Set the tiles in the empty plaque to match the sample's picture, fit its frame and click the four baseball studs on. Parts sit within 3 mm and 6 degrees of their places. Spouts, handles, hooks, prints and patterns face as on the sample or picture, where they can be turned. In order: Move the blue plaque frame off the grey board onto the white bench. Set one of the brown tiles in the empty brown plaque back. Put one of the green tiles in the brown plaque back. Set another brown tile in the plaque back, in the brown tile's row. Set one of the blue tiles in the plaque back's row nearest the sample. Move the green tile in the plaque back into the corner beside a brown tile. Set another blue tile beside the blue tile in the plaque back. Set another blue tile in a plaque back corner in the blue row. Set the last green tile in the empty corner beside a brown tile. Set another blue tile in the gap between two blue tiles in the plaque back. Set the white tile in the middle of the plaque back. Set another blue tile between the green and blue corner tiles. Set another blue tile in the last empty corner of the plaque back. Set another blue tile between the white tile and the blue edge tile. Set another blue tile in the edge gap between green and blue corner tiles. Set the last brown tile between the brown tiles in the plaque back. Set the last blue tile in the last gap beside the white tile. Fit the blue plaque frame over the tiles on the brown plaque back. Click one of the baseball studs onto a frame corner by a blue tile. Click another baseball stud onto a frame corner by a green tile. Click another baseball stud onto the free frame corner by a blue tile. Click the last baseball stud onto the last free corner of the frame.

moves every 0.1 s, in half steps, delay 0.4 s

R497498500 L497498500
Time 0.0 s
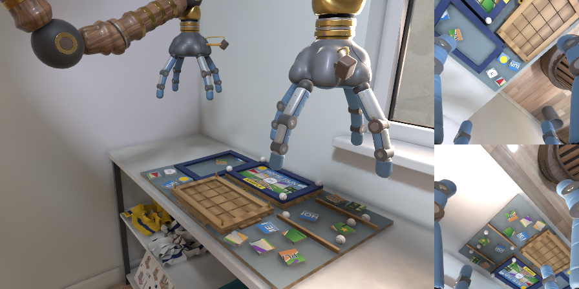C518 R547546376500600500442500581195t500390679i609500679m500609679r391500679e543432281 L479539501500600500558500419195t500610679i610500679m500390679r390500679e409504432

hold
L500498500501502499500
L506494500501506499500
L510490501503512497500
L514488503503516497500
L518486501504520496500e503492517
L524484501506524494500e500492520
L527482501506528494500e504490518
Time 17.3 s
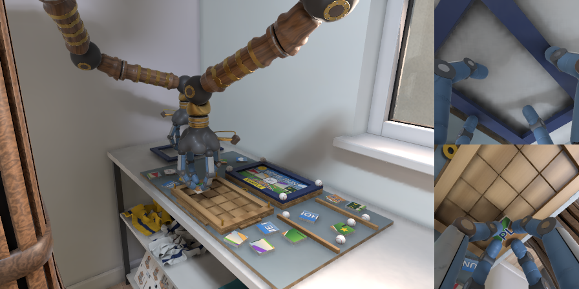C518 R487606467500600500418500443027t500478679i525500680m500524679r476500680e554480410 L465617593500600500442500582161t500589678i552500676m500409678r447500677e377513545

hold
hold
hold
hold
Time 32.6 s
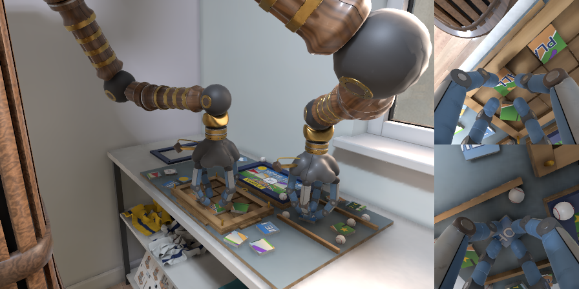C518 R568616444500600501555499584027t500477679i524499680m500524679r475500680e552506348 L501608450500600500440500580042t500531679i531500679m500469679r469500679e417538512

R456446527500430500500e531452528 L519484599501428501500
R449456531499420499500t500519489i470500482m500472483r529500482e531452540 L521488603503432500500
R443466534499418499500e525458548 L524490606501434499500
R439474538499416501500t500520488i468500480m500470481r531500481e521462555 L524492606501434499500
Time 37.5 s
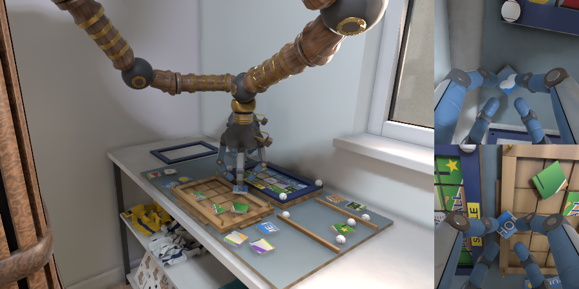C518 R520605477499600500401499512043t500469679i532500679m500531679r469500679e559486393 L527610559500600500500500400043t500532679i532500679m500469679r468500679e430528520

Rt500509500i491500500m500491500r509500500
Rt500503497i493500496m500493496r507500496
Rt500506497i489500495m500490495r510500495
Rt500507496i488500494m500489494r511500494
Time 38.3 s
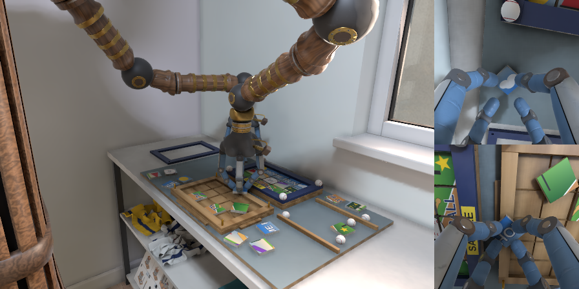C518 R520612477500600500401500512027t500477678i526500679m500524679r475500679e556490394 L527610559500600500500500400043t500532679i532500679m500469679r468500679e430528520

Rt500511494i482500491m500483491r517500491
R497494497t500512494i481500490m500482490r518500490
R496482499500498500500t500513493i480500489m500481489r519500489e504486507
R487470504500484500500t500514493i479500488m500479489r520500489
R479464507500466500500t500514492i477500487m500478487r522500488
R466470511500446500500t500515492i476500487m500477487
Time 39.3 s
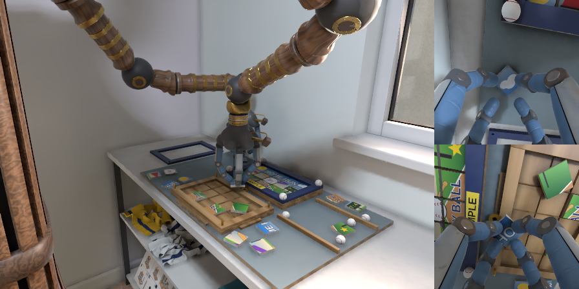C518 R516605478500600500400500493027t500477679i525500680m500523679r476500679e558485397 L527610559500600500500500400043t500532679i532500679m500469679r468500679e430528520

R484526501500482500500t500519489i471500483m500472483r528500483
R493520499500496500500t500520489i470500482m500471482r529500483
Rt500519489
Rt500517491i474500485m500475485r525500486
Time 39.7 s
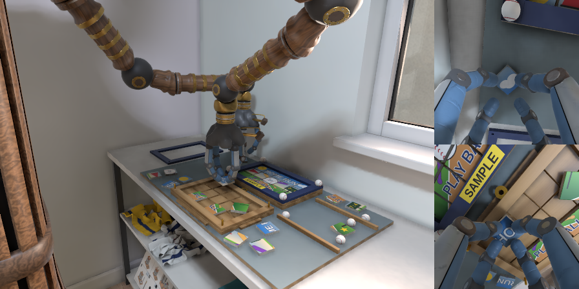C518 R507606482500600500416500446027t500477679i525500680m500524679r476500679e555480407 L527610559500600500500500400043t500532679i532500679m500469679r468500679e430528520

R500498497
hold
hold
hold
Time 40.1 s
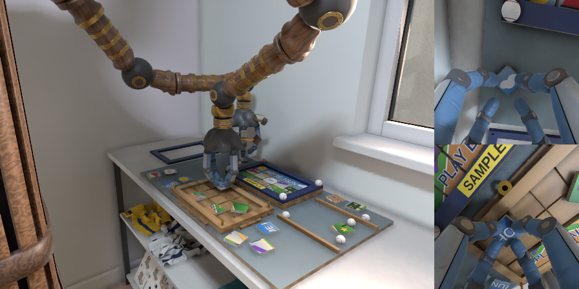C518 R505610483500600500418500442027t500477679i525500680m500523679r476500679e553483410 L527610559500600500500500400043t500532679i532500679m500469679r468500679e430528520

R499498496
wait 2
R500504497500498500500
R499510496
R499512496501498499500
R500512497t500516491i475500486m500476486r524500486
R499508499500500500500t500511494i481500490m500482490r518500490
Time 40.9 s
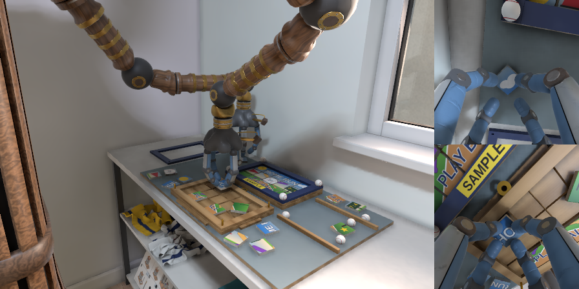C518 R505610482500600500418500442027t500477679i525500680m500523679r476500679e553483409 L527610559500600500500500400043t500532679i532500679m500469679r468500679e430528520

R499502499t500501498i494500496m500496496r505500496
Rt500494500i503500499m500505499r496500499
Rt500493500i505501499m500507500r494500500
Rt500493501i505501500m501508501
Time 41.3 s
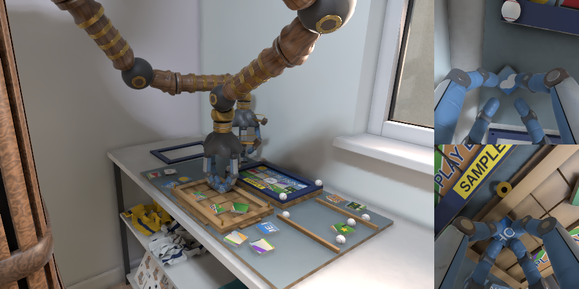C518 R505613482500600500419500441027t500477679i525500680m500523679r476500679e552484409 L527610559500600500500500400043t500532679i532500679m500469679r468500679e430528520

Rm500504501
Rt500499500i501500500r499500500
Rm500499500
hold
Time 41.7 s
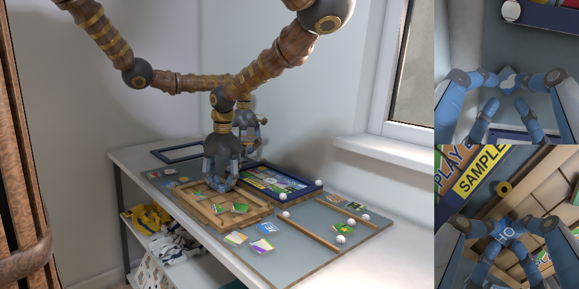C518 R505613482500600500419500441036t500472679i528500678m500528678r472500678e552485410 L527610559500600500500500400043t500532679i532500679m500469679r468500679e430528520

R500496497t500501500
R499492496
R499486496t500499500i502500500m500502500r498500500
R500472494500502500500t500498500
R503460489500506500500
R510452470500524500500
R519450451500544500500e533480445
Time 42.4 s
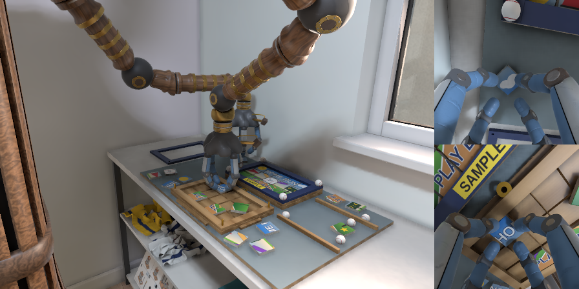C518 R505613482500600500419500441039t500471679i530500679m500530679r470500679e552484409 L527610559500600500500500400043t500532679i532500679m500469679r468500679e430528520

R524458431501556501500e536488422
R530470417501564501500
R534488410500568503500
R533504411499566501500
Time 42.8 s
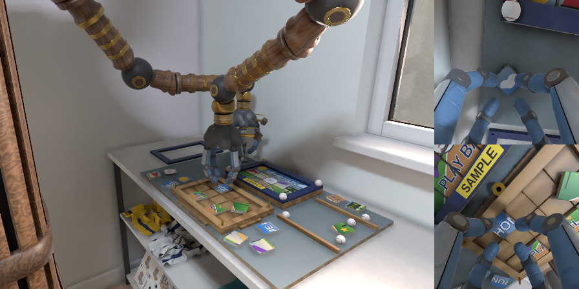C518 R506605479501600500414501449043t500469679i531500679m500531679r468500679e556480405 L527610559500600500500500400043t500532679i532500679m500469679r468500679e430528520

R526518424499558501500
R520528441499546501500
R513532465500526500500
R507530482
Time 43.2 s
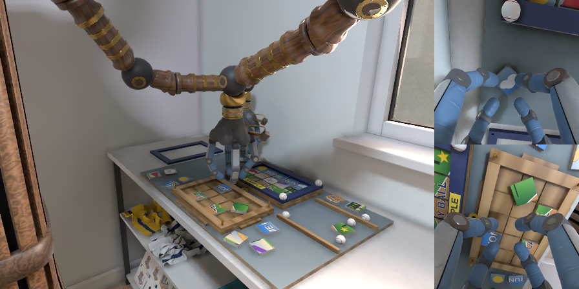C518 R513598462500600501400500494043t500469679i532500679m500531679r468500679e563480383 L527610559500600500500500400043t500532679i532500679m500469679r468500679e430528520

R501518493
hold
R497498500
hold
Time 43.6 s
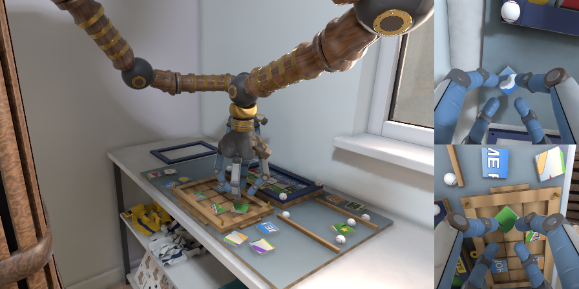C518 R518603449499600502404499528043t500469679i532500679m500531679r468500679e563487366 L527610559500600500500500400043t500532679i532500679m500469679r468500679e430528520

R499500499
R497516500499500499500
R497530500497500500500e491514523
R499530501497500500500
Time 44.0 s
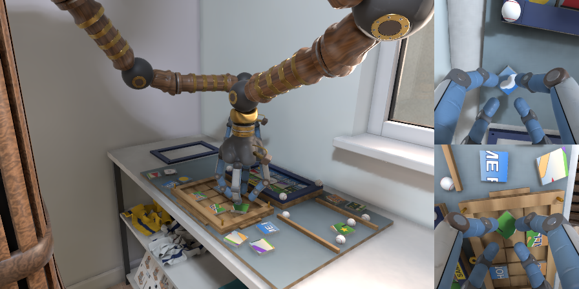C518 R518606448499600501404499528043t500469679i532500679m500531679r468500679e563488366 L527610559500600500500500400043t500532679i532500679m500469679r468500679e430528520

R499524501t500503500i498500500m500497500r502500500
R496514499t500508500i492500500m500491500r508500500
R497504497t500512500i488500500m500488500r512500500
Rt500505500i494500500m500495500r506500500
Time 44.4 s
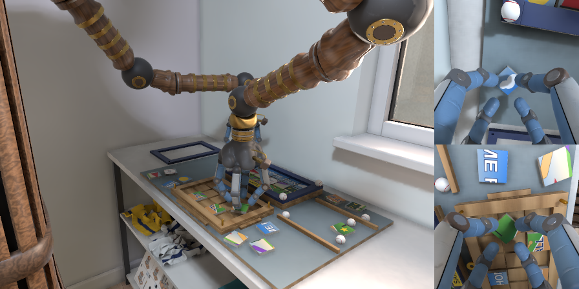C518 R518610449500600500404500528043t500469679i532500679m500531679r468500679e562490368 L527610559500600500500500400043t500532679i532500679m500469679r468500679e430528520

Rt500506497i491500496m500489495r510500496
Rt500506496i489500494m500489494r511500494
Rt500507496i488500494m500488494r512500494
Rt500508497i487500494m500487494r513500494
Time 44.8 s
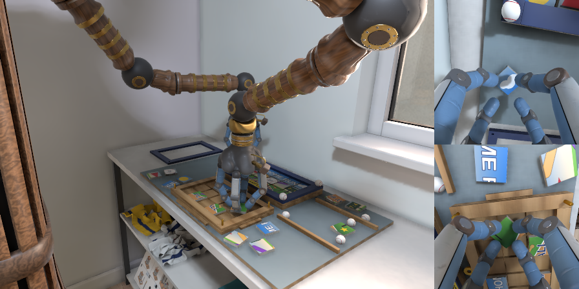C518 R518613449499600500404500528028t500477679i525500680m500525680r475500680e561492369 L527610559500600500500500400043t500532679i532500679m500469679r468500679e430528520

Rt500509496i486500493m500485493r514500493
Rt500510495i484500492m500484492r516500492
Rt500511495i483500492m500483492r517500492
R500500497t500512494i482500491m500482491r518500491 L497496497
R499488499i481500490m500481490r519500490 L492480497
R493474501t500513493i480500489m500480489r520500489 L482464496
R482456510500490500500t500514492i479500488m500479488r521500488 L459454490
R466444523500478500500t500515492i478500487m500477487r522500487 L436454484
R443442539500460500500i476500487r523500487 L415458480
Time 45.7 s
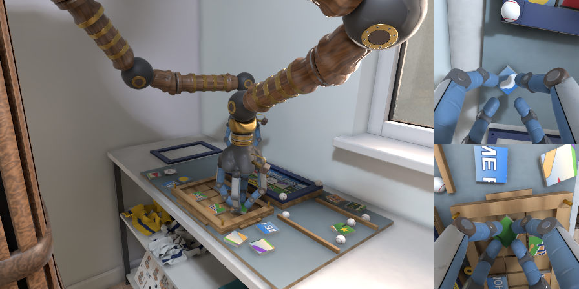C518 R518613449499600500404500528027t500477679i525500679m500524680r475500679e561491369 L527610559500600500500500400043t500532679i532500679m500469679r468500679e430528520

R425452555500446500500t500516491i475500486m500475486r525500486 L403464476e427542469
R411470563500442500500t500517491i474500485m500474485r526500485e484476617 L395474474e427542457
R406486568500442500500t500518490i473500484m500473484r527500484 L395480474e434540445
R408504566500440500500i472500483m500472483r528500483 L394484473e441538435
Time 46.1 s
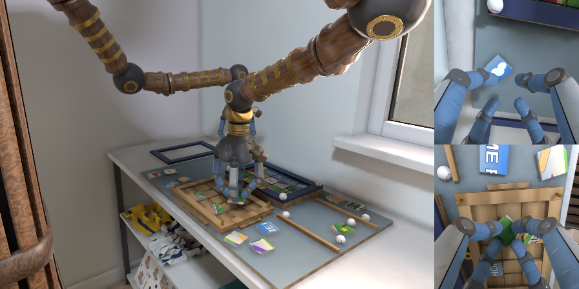C518 R514604451499600500402499520027t500477679i525500679m500524680r475500679e563487372 L519601557500600501500501400043t500532679i532500679m500469679r468500679e421533518

R415522562501442499500t500519489i471500483m500471482r529500483 L393486471e449536423
R429538551503454500500t500520489i470500482m500470482r530500482 L394490470e459534411
R446546537501468501500t500521488i469500481m500469481r531500481 L394492470e475532401
R470542518501484501500i468500480m500468479r532500480 L400496470
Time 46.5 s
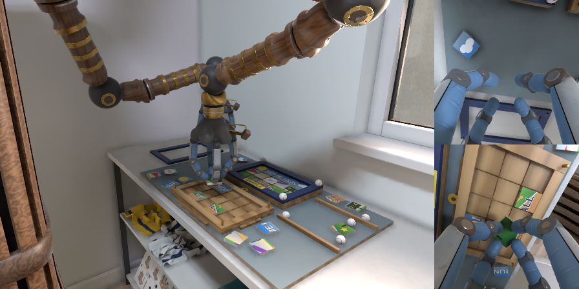C518 R496597465500600500403500477027t500477679i525500679m500524680r475500679e559482396 L497594552501600501500501400043t500532679i532500679m500469679r468500679e403544507

R489534506t500522487i467500479m500467479r533500479 L407500471
R499520499503500500500t500523486i466500478m500466478r534500478 L414504473500500503500
L421508477
R501500499 L438512483
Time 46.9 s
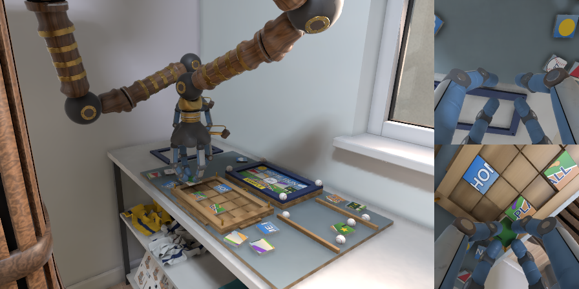C518 R479605477500600499417500444027t500477679i525500679m500524680r475500679e548485417 L473592546501600501500501400043t500532679i532500679m500469679r468500679e394552484

L458514489
L479512493
hold
L499500496499500501500
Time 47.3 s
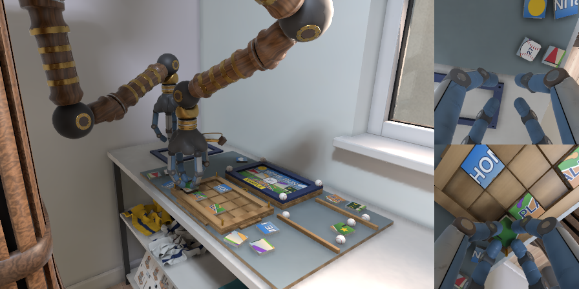C518 R478610478500600500419500442027t500477679i525500679m500524680r475500679e545488418 L454592541502600500500500400043t500532679i532500679m500469679r468500679e399555458

hold
hold
R499502496
R499508496
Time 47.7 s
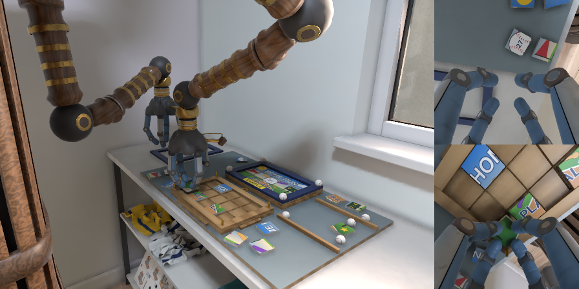C518 R478610478500600500418500442027t500477679i525500679m500524680r475500679e545488418 L448594540501600500500500400043t500532679i532500679m500469679r468500679e401554451

R499512496 L511496500
R500512497 L528494506
R499508499t500519489i471500482m500471482r529500482 L551492511
R499504499t500507495i486500492m500486492r514500492 L571494517
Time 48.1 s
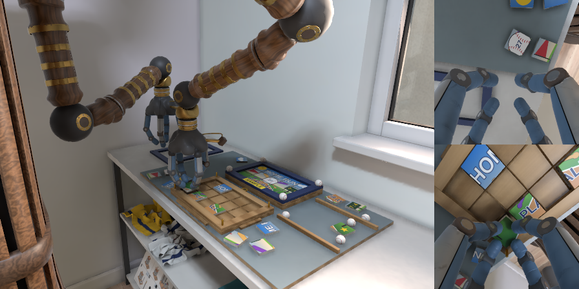C518 R478610478500600500418500442027t500477679i525500679m500524680r475500679e545489418 L448594540500600500500500400043t500532679i532500679m500469679r468500679e401555452

Rt500496499i501500498m500502498r499500498 L581496519
R500496497t500493500i505500499m500506499r495500499 L586498519501500499500e471482630
R500494497t500493501i505501500m500507500r494501500 L590500520
R500490497i505501501 L596502523
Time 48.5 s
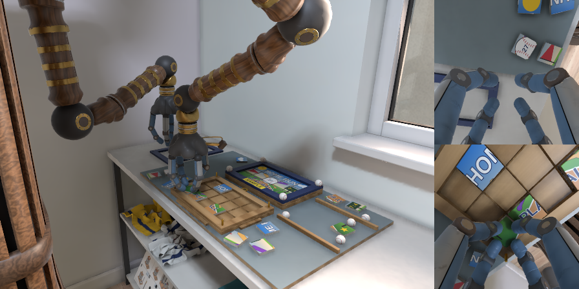C518 R478613478500600500418500442027t500477679i525500679m500524680r475500679e545490418 L455593541500600500500500400043t500532679i532500679m500469679r468500679e398555460

R501482496t500497501i504500501m500504501r496500501 L603504522
R506470492i502500500r498500500 L606506522
R516458482t500499500i501500500r499500500 L606508522
R534452466500502500500 L603510522501498496500e568452574
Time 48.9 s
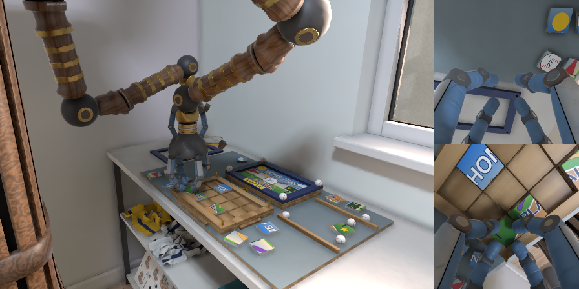C518 R478613478500600500418500442036t500471678i528500678m500528678r472500678e545490417 L474594546498600501500501400043t500532679i532500679m500469679r468500679e393551487

R554454449499506501500 L602516520
R568462438499508501500 L600522522
R575472431500506500500e550460422 L592530519
R578480428500506500500e546458421 L575536516
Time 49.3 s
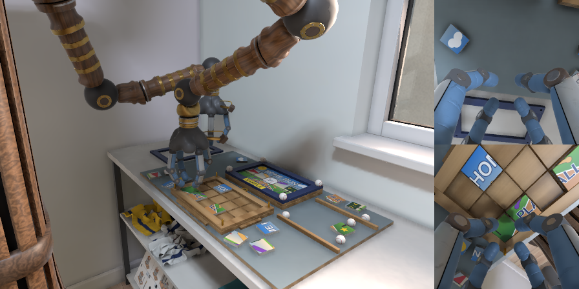C518 R480607476500600501418500442043t500469679i531500679m500531679r469500679e548486415 L497596552498600500500500400043t500532679i532500679m500469679r468500679e404542509

R579488427497506500500e538462420 L552536510
R578494428497506500500e534466412 L527532504
R578500428500508500500e527468414 L510522501
R579506427500508500500e521470417 L501510499
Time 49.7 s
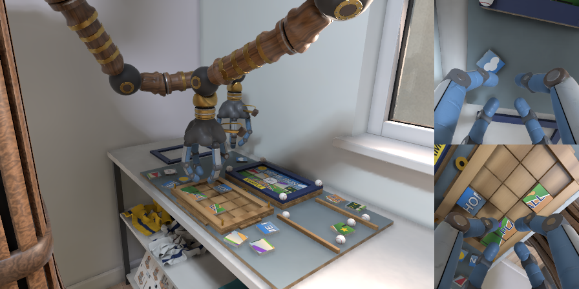C518 R494598464500600501416500446043t500469679i531500679m500531679r468500679e559477400 L519602557498600500501500400043t500532679i532500679m500469679r468500679e422531520

R578512428499506501500
R578520431499508501500
R570530437499506499500e500516409
R558538448499504499500e490542417
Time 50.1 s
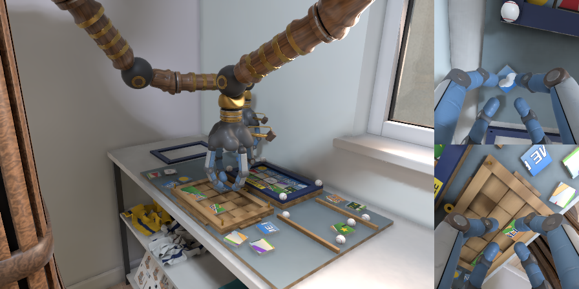C518 R512597448500600501413500451043t500469679i531500679m500531679r468500679e567469380 L527609559499600501501501400043t500532679i532500679m500469679r468500679e429527521

R538540462e483552435
R520534480e483548460
R506524494
R500512500
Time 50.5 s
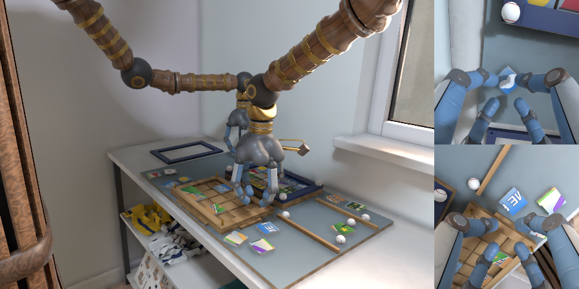C518 R530601433499600500411499455043t500469679i531500679m500531679r468500679e569468360 L527610559500600501501501400043t500532679i532500679m500469679r468500679e429528521

hold
hold
hold
hold
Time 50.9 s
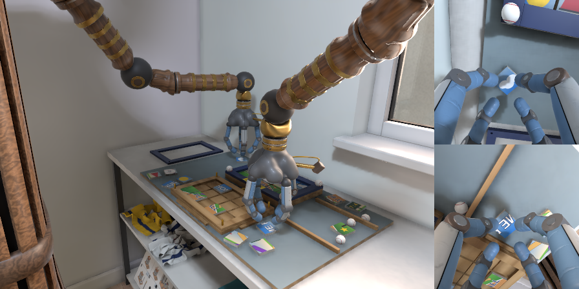C518 R535609427498600500410498456043t500469679i531500679m500531679r468500679e566477350 L527609558500600501501501400043t500532679i532500679m500469679r468500679e429528521

hold
R496498501 L496498499
hold
hold
hold
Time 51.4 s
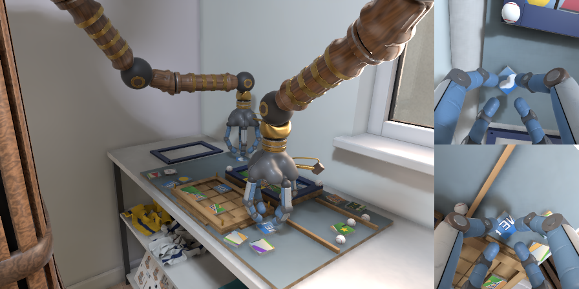C518 R536610427499600500410499456043t500469679i531500679m500531679r468500679e566477350 L527609558500600501501501400043t500532679i532500679m500469679r468500679e429528521

R499516501501500499500
R499532501
R497532500
R499522499t500503500i498500500m500497500r502500500
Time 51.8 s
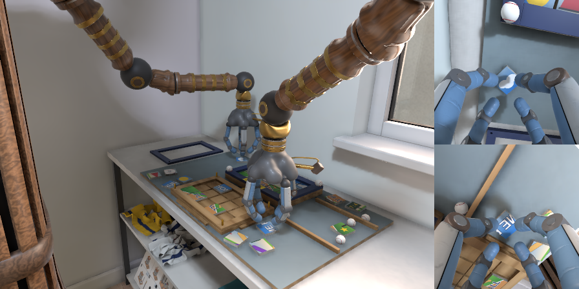C518 R535610428499600500410499456043t500469679i531500679m500531679r468500679e566477350 L527609558500600501501501400043t500532679i532500679m500469679r468500679e429528521

R499512499t500509500i492500500m500491500r508500500
R497504500t500512500i488500500m500488500r512500500
Rt500503499i497500499m500498499r503500499
Rt500507497i490500496m500488495r510500496
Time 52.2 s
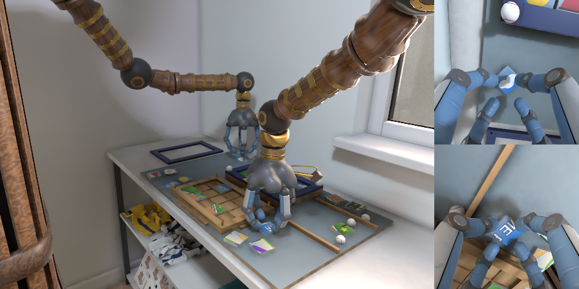C518 R535616428499600500410499456043t500469679i531500679m500531679r469500679e565481351 L527609558500600501501501400043t500532679i532500679m500469679r468500679e429528521

Rt500507496i489500494m500488494r511500494
Rt500508497i488500495m500487495r513500495
Rt500509496i486500494m500486494r514500494
R499502499i485500493m500485493r515500493
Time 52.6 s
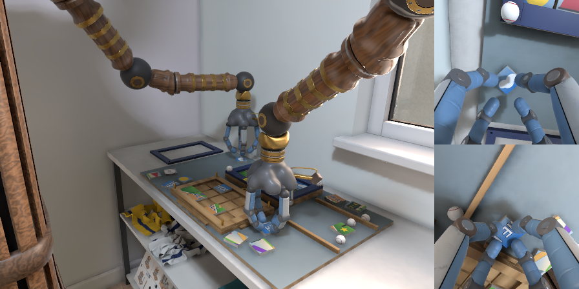C518 R535617428500600500410500456028t500477679i525500679m500525679r475500679e565482351 L527609558500600501501501400043t500532679i532500679m500469679r468500679e429528521

Rt500510495i484500492m500483492r516500492
Rt500511494i483500491m500482491r517500491
R499500499
R499490501t500513494i481500490m500480490r519500490
R497474503500502500500t500514493i480500489m500479489r520500489
R491456508500514500500i478500489m500478488r522500489
R489446517500532500500t500515492i477500488m500477487r523500488
R486450525500556500500t500516491i476500487m500476486r524500487
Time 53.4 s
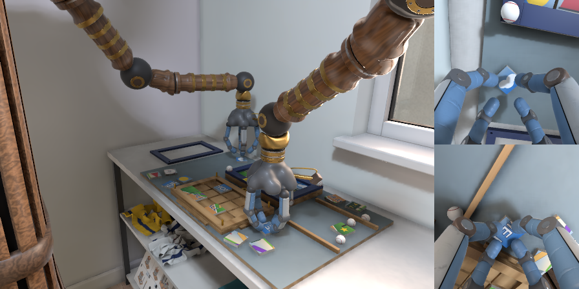C518 R535617428499600500410499456027t500478679i525500679m500524679r475500679e565482351 L527609558500600501501501400043t500532679i532500679m500469679r468500679e429528521

R482460530500574500500t500517491i475500486m500475486r525500486
R480468534500584500500t500517490i474500485m500474484r526500485
R480472537499586499500t500518490i473500484m500472484r527500484
R477478540499586499500t500519489i472500483m500471483r528500483
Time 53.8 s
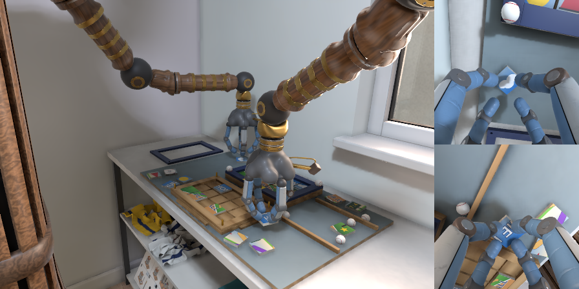C518 R534608430499600500405499468027t500478679i525500679m500524680r475500680e565479349 L527609558500600501501501400043t500532679i532500679m500469679r468500679e429528521

R474482542500584500500t500520489i471500483m500470482r529500483
R474486545500584500500t500520488i470500482m500469481r530500482e467564521
R473490547500586500500t500521488i469500481m500468480r531500481e465564530
R473492547500586500500t500522487i468500480m500467479r532500480
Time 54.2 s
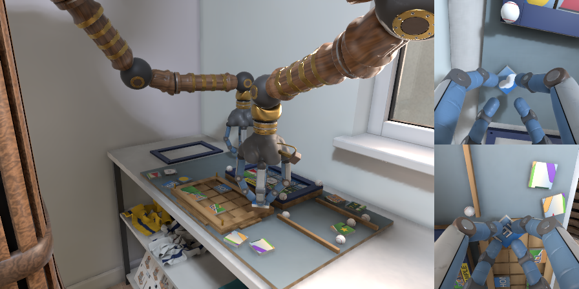C518 R531601438500600500404500529027t500478679i525500679m500524680r475500679e561490346 L527609558500600501501501400043t500532679i532500679m500469679r468500679e429528521

R474496545499584499500t500523486i467500479m500466478r533500479
R474500545499584499500i466500478m500465477r534500478
R474504545501586499500
R476508544501586499500
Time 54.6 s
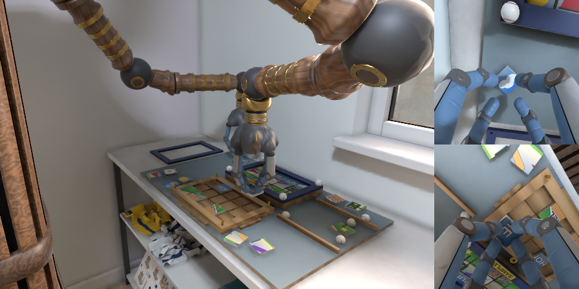C518 R525597448499600500442499582027t500478679i525500679m500524680r475500679e553505350 L527609558500600501501501400043t500532679i532500679m500469679r468500679e429528521

R476510541501586499500
R477516540500584497500e436554535
R479520535500582497500e436548535
R480528534501570499500e442542532
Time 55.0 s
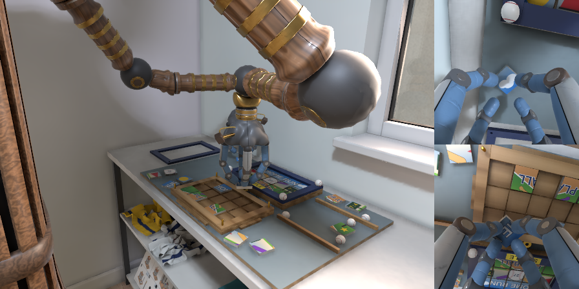C518 R520597458499600500505500600027t500478679i525500679m500524680r475500679e541521356 L527609558500600501501501400043t500532679i532500679m500469679r468500679e429528521

R482538532501552499500
R487538521501528499500
R494532508
R499518501
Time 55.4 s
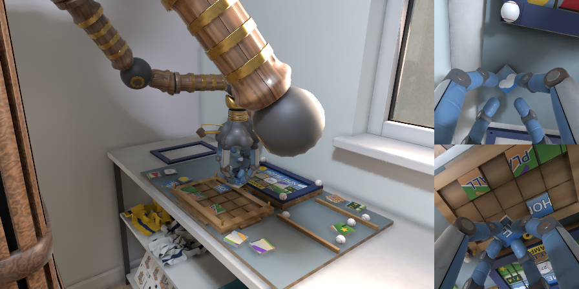C518 R515601467499600499565501576027t500478679i525500679m500524680r475500679e526533364 L527609559500600501501501400043t500532679i532500679m500469679r468500679e429528521

hold
hold
hold
hold
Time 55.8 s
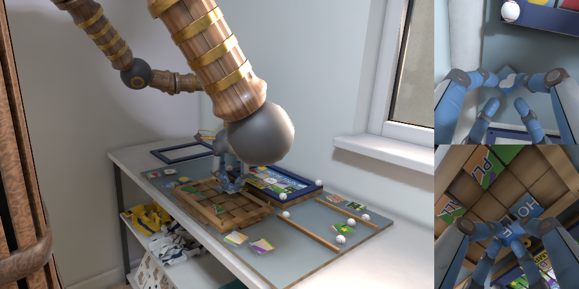C518 R513609472499600499582501557027t500478679i525500679m500524680r475500679e518539368 L526610559500600501501501400043t500532679i532500679m500469679r468500679e429528521

hold
hold
R500498497
hold
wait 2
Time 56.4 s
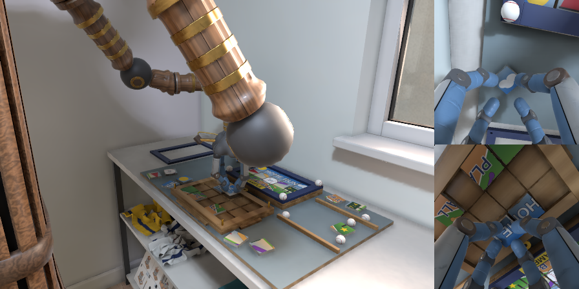C518 R513610472500600500582500558027t500478679i525500679m500524680r475500679e518539368 L527610559500600501501501400043t500532679i532500679m500469679r468500679e429528521

R500504497501500499500 L499516499
R500510497 L499532499
R499512499 L499532496
R499512499m500466477 L499522496t500497500i497500500m500502500r502500500
R499508499t500516490i475500484m500474484r526500484 L500512497t500491500i492500500m500508500r508500500
Rt500503496i491500494m500492494r509500494 L499504499t500488500i488500500m500512500r512500500
Rt500494500i503501499m500504499r497500499 Lt500497500i495500500m500506500r506500500
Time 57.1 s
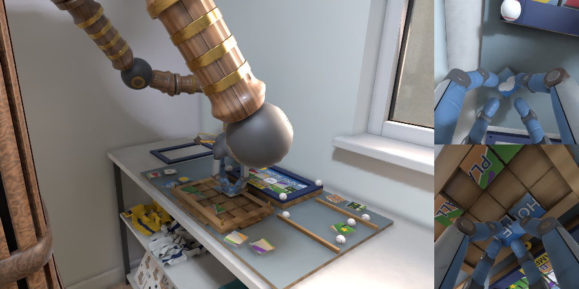C518 R513611472500600500582500558027t500478679i525500679m500524680r475500679e518539368 L526613559500600501501501400043t500532679i532500679m500469679r468500679e430528520

R499496499t500493501i505501500m499506500r495501500 Lt500493497i490500496m500510496r510500496
R499492499t500492501i506501500m499507500r495501500 Lt500493497i489500495m500511495r511500495
R499488499t500497501i504500501 Lt500492496i487500494m500512494r512500494
Rm500502500r499500500 Li486500494m500513494r513500494
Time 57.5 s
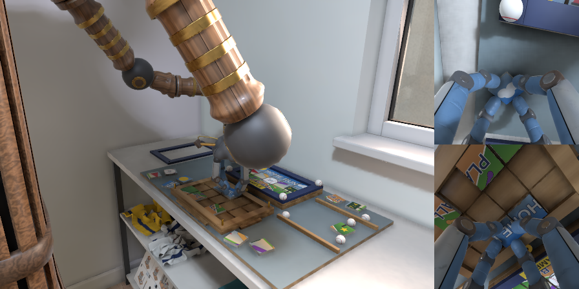C518 R513613472500600500582500558027t500477678i525499679m500524679r475499679e517539368 L527617558500600501501501400033t500525680i527500680m500473680r473500680e431528520

Rt500501500 Lt500491496i485500493m500514493r514500493
Lt500490495i484500492m500515492r516500492
Ri499500500m500499500 Lt500489495i483500492m500516492r517500492
R501496499t500498500i501500500m500501500r498500500 L497500497t500488494i482500491m500518491r518500491
